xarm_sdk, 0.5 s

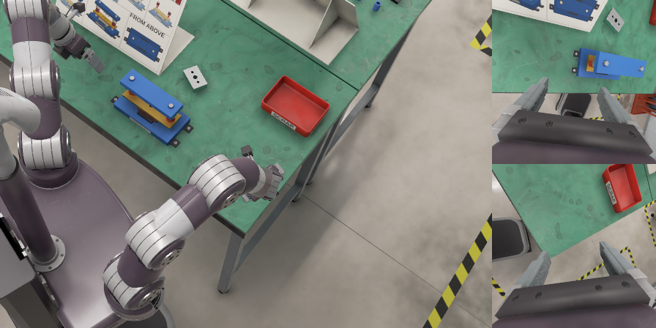R 499 -99 195, 32 29 -90, 94 1 33, 94. L 314 475 193, 33 -18 -92, 23 -93 27, 94. Base. Camera -108 -564 1802, 34 30 -89, 80 -59 11
right.set_servo_cartesian([499.5, -98.6, 195.0, 159.6, -15.8, 96.7])
right.set_gripper_position(850)
left.set_servo_cartesian([314.2, 474.7, 193.4, 163.8, -15.7, 18.5])
left.set_gripper_position(850)
base.move(0.0, 0.0, 0.0)

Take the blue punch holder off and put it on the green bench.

right.set_servo_cartesian([522.9, -90.0, 200.2, 176.7, -33.0, 55.9])
left.set_servo_cartesian([313.7, 474.5, 193.7, 163.8, -15.8, 18.5])
